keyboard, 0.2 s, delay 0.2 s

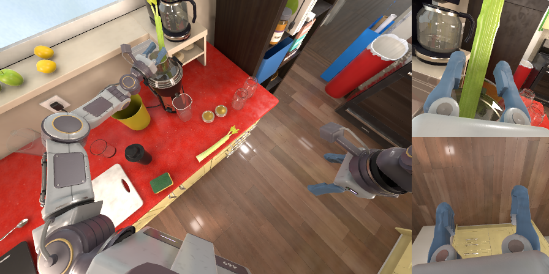R 263 327 40, -1 100 9, 60 -7 79, 72. L -188 398 524, 52 -17 84, 85 1 -53, 37. Base. Camera 759, 0 93 36, 100 0 0

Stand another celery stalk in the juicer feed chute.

L> a1 r3 s8 z8
